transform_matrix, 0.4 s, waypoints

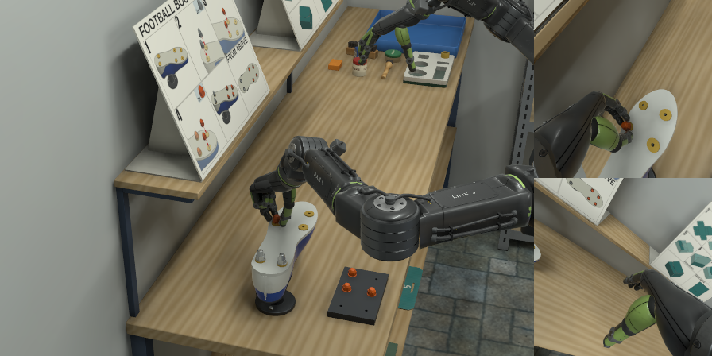R 469 -213 361, 0 0 -100, 100 0 0, 96, tips 15 -12 123, 21 106 124, 4 106 125, -13 107 122, -28 104 102. L 580 172 142, 0 1 -100, -90 44 0, 18, tips 16 -30 124, 24 -63 125, 6 -63 125, -10 -42 56, -22 -41 51. Base. Camera 21 1531 1074, 34 -80 -49, -92 -39 0
right matrix: 0.000 1.000 -0.002 0.469 1.000 0.000 0.001 -0.213 0.001 -0.002 -1.000 0.361; gripper: 0.096; thumb: 0.015 -0.012 0.123; index: 0.021 0.106 0.124; middle: 0.004 0.106 0.125; ring: -0.013 0.107 0.122; little: -0.028 0.104 0.102
left matrix: -0.444 -0.896 -0.001 0.580 -0.896 0.444 0.006 0.172 -0.005 0.004 -1.000 0.142; gripper: 0.018; thumb: 0.016 -0.030 0.124; index: 0.024 -0.063 0.125; middle: 0.006 -0.063 0.125; ring: -0.010 -0.042 0.056; little: -0.022 -0.041 0.051
base: 0.000 0.000 0.000

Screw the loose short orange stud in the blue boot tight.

right matrix: 0.001 1.000 -0.001 0.469 1.000 -0.001 0.000 -0.213 0.000 -0.001 -1.000 0.361
left matrix: 0.285 -0.959 -0.006 0.581 -0.959 -0.285 0.002 0.171 -0.003 0.005 -1.000 0.143; thumb: 0.015 -0.031 0.124; index: 0.024 -0.064 0.126; middle: 0.006 -0.064 0.125; ring: -0.010 -0.041 0.061; little: -0.022 -0.039 0.056
base: 0.000 0.000 0.001
